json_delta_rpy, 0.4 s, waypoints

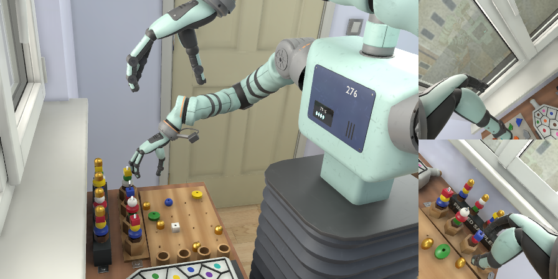R 416 -300 133, 10 11 -99, 99 3 11, 46, tips 13 10 105, 20 68 105, 5 69 106. L 482 83 530, 0 0 -100, -100 0 0, 81, tips 13 10 103, 18 -89 104, 3 -90 105. Base. Camera 637 590 705, -36 -82 -45, -93 37 8

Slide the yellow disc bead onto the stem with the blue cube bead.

{"right": {"position": {"x": -134.9, "y": -13.2, "z": -75.0}, "rotation": {"roll": -5.4, "pitch": 5.1, "yaw": 0.9}, "grip": 0.58, "thumb": {"thumb_x": 0.2, "thumb_y": -0.2, "thumb_z": 0.0}, "index": {"index_x": 0.0, "index_y": 0.2, "index_z": 0.0}, "middle": {"middle_x": 0.0, "middle_y": -0.8, "middle_z": 0.0}}, "left": {"position": {"x": -0.2, "y": -0.2, "z": 0.1}}, "base": {"forward": -0.1, "left": 0.0, "turn_left": 0.0}}
